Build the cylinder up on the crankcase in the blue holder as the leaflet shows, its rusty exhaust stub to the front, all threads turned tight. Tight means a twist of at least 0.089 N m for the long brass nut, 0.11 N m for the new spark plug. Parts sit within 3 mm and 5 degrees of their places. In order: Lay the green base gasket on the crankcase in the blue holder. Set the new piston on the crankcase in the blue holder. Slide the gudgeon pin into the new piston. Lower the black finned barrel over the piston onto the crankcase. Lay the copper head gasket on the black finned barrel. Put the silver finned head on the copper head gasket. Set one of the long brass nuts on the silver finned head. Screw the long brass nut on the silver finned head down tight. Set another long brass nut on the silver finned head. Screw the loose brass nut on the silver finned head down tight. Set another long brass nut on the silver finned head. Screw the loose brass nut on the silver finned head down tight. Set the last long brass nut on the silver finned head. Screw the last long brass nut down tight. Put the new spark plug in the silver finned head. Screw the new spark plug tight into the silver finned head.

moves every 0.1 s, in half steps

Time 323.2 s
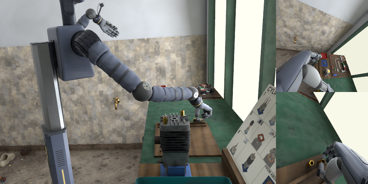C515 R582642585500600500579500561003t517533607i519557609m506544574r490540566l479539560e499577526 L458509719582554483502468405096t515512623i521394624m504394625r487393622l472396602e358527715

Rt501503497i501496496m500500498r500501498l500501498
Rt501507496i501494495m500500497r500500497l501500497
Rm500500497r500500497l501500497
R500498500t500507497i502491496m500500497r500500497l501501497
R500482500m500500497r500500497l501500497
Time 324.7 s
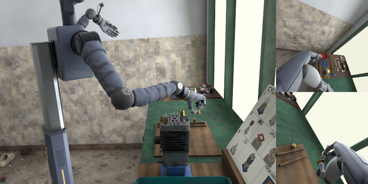C515 R571616555531595504581471551002t518534606i520557609m506545563r490542556l478541551e477572487 L458509719582554483502468405096t515512623i521394624m504394625r487393622l472396602e358527715

R467446413500510487500
R467446413499510488500
R468446411495510491500
R468446411494510493500
R468446411495512496500
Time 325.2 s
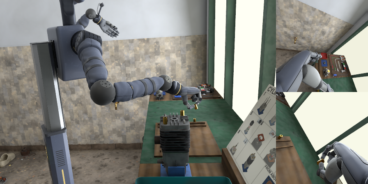C515 R563602533541591499582464545003t518534606i520557609m506545563r489543556l478542551e461560470 L458509719582554483502468405096t515512623i521394624m504394625r487393622l472396602e358527715

R469450409494512499500
R470450407495514502500
R468452406496514505500e437474480
R469452404495514506500e434500494
R470454403497516507500e440518506
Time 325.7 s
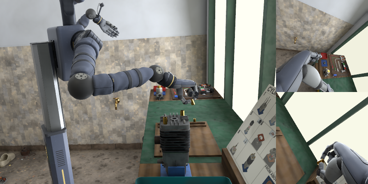C515 R553587507539592490587467536003t518534606i520557609m506545563r489543556l478542551e443552463 L458509719582554483502468405096t515512623i521394624m504394625r487393622l472396602e358527715

R469456404498516510500e450532514
R469460404500516513500e466534517
R470462403501516516500e479530517
R469468400504516520500e491516509 Le504504502
R467474399508516521500e497494497
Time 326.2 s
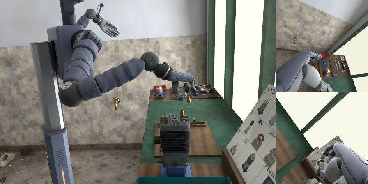C515 R544576480525596487595478522003t518534606i520557609m506545563r489543556l478542551e435559467 L458509719582554483502468405096t515512623i521394624m504394625r487393622l472396602e358527715

R469484398511518525500e509494495
R470496401514518526500e520500500
R475516416516514523500t502507497
R480534434515510520500
R488536459509506513500
